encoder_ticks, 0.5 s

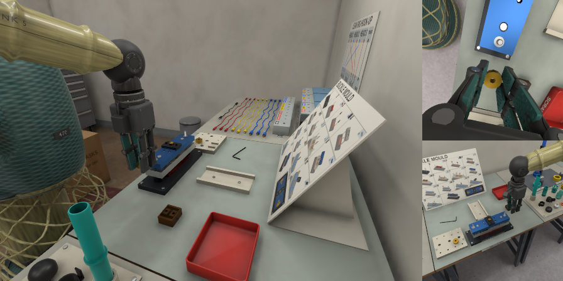R joints 133 41 54 121 -64 -71 -17, 605 -133 114, 0 0 -100, 99 -13 0, 25. Torso joints 417. Camera 896 -526 372, -25 88 -41, 97 26 -2
3565,2513,2667,3426,1317,1237,1855,25,417

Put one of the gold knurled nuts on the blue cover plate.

3567,2441,2705,3390,1370,1236,1881,0,417
